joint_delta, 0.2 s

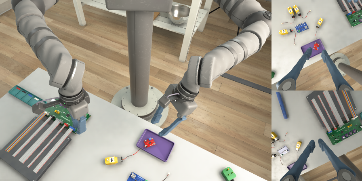R joints 88 19 -94 64 -130 103 58, 679 -145 131, 10 -10 -99, -71 -71 0, 13. L joints 73 38 -76 88 -122 80 -34, 641 133 119, 23 -36 -90, -84 -54 0, 38. Camera 957 89 724, -61 -8 -79, -11 99 -1

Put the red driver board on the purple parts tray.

L504502500500504506496500
